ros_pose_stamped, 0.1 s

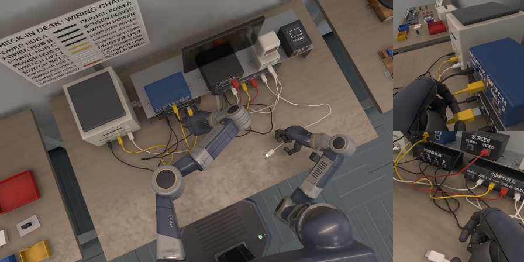R 317 -339 820, -10 46 -88, 98 21 0, 14, tips 17 26 106, 17 67 108, 6 44 74, -10 41 66, -21 39 60. L 559 -66 879, 46 2 -89, 1 -100 -1, 3, tips 18 -34 107, 18 -59 109, 7 -45 63, -10 -43 56, -22 -42 51. Base. Camera 302 36 1996, 17 -8 -98, -42 -91 0
right_pose: {position: {x: 0.3171, y: -0.3389, z: 0.8201}, orientation: {x: -0.612, y: -0.753, z: -0.152, w: 0.189}}
right_gripper: {position: 0.0139}
right_thumb: {thumb_x: 0.0171, thumb_y: 0.0264, thumb_z: 0.1064}
right_index: {index_x: 0.0172, index_y: 0.0671, index_z: 0.1075}
right_middle: {middle_x: 0.0062, middle_y: 0.0436, middle_z: 0.0740}
right_ring: {ring_x: -0.0096, ring_y: 0.0406, ring_z: 0.0660}
right_little: {little_x: -0.0214, little_y: 0.0393, little_z: 0.0598}
left_pose: {position: {x: 0.5588, y: -0.0661, z: 0.8793}, orientation: {x: -0.971, y: -0.005, z: -0.238, w: 0.007}}
left_gripper: {position: 0.0027}
left_thumb: {thumb_x: 0.0177, thumb_y: -0.0342, thumb_z: 0.1069}
left_index: {index_x: 0.0185, index_y: -0.0591, index_z: 0.1094}
left_middle: {middle_x: 0.0065, middle_y: -0.0447, middle_z: 0.0628}
left_ring: {ring_x: -0.0105, ring_y: -0.0425, ring_z: 0.0561}
left_little: {little_x: -0.0220, little_y: -0.0419, little_z: 0.0508}
base: {forward: 0.0000, left: 0.0000, turn_left: 0.000}

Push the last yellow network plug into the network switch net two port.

right_pose: {position: {x: 0.3168, y: -0.3386, z: 0.8202}, orientation: {x: -0.612, y: -0.753, z: -0.152, w: 0.189}}
right_gripper: {position: 0.0142}
right_thumb: {thumb_x: 0.0168, thumb_y: 0.0262, thumb_z: 0.1063}
right_index: {index_x: 0.0168, index_y: 0.0671, index_z: 0.1075}
right_middle: {middle_x: 0.0061, middle_y: 0.0436, middle_z: 0.0744}
right_ring: {ring_x: -0.0096, ring_y: 0.0406, ring_z: 0.0661}
right_little: {little_x: -0.0207, little_y: 0.0393, little_z: 0.0595}
left_pose: {position: {x: 0.5675, y: -0.0652, z: 0.8796}, orientation: {x: -0.970, y: -0.006, z: -0.241, w: 0.005}}
left_gripper: {position: 0.0000}
left_thumb: {thumb_x: 0.0213, thumb_y: -0.0614, thumb_z: 0.0868}
left_index: {index_x: 0.0244, index_y: -0.0316, index_z: 0.0868}
left_middle: {middle_x: 0.0066, middle_y: -0.0447, middle_z: 0.0627}
left_ring: {ring_x: -0.0107, ring_y: -0.0428, ring_z: 0.0558}
left_little: {little_x: -0.0216, little_y: -0.0418, little_z: 0.0507}
